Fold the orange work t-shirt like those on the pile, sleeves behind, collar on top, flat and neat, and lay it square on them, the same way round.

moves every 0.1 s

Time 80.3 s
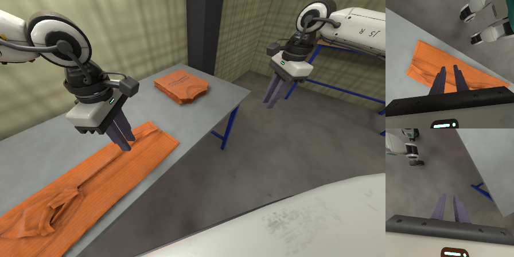C549 R573583350500600500492500600024e616523288 L450583302500600500493500400024e395497254 E483549

B500500455
R499499500 B500500464
B500500474
R499500501 L499500499 B500500484
R498500501500499500500 B501500494
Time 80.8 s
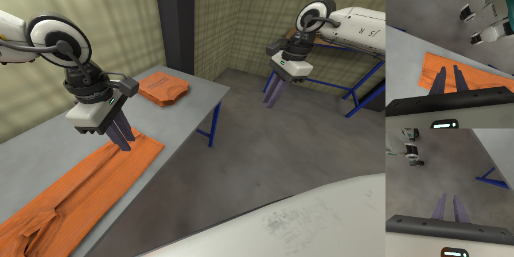C549 R573583350500600500492500600024e616523288 L450583302500600500493500400024e395497254 E483549

B508500499
B522500501
B536500500
B548500500
B555500500
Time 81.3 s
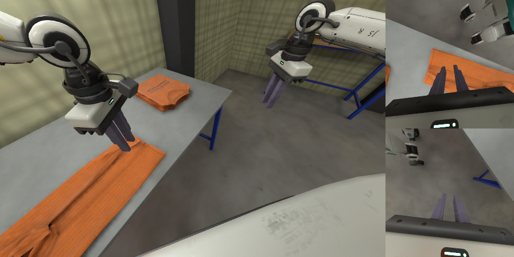C549 R572583350500600501491499600024e615523291 L450583302500600500493500400024e394497257 E483549

B557500500
B554500500
B547500500
L500499499 B536500500
B521500500
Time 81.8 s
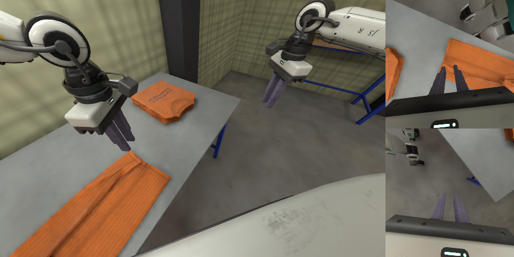C549 R573583350500600500491500600024e616522288 L450583302500600499493499400024e395497253 E483549

B507500502
B499500511
B498500525
B499500541
R498500502 L498501501 B501500554
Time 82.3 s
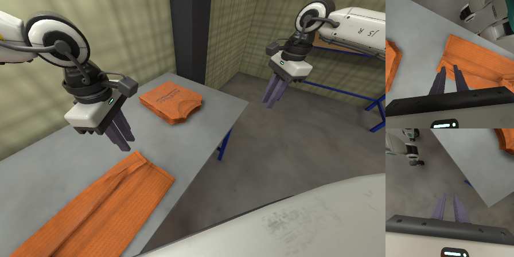C549 R572583350500600500491500600024e616523288 L450583302500600500493500400024e395497254 E483549

R498500501 B501500562
L499500499 B501500567
B500500568
B500500565
B500500559
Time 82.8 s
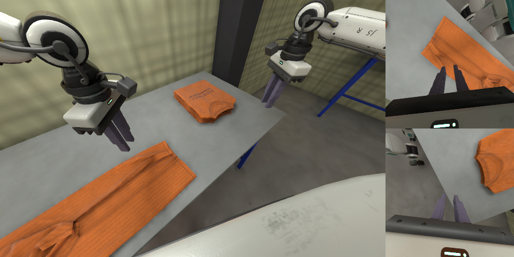C549 R572583350500600500491500600024e613522291 L449583302500600500493500400024e394498251 E483549

B500500548
B500500535
R501500499 L501500500 B500500519
hold
R502500500 L502500501
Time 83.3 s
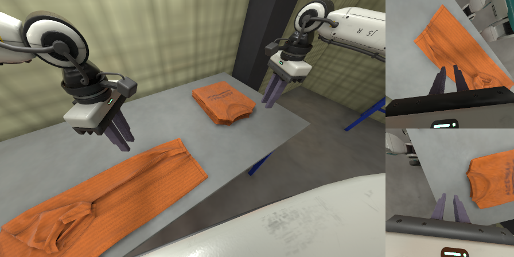C549 R572583350500600500491500600024e616523288 L449583302500600500493500400024e395498254 E483549

hold
hold
hold
R492500500500503500522 L490501495500496500495
R483501499500506500500 L478503490500492500500
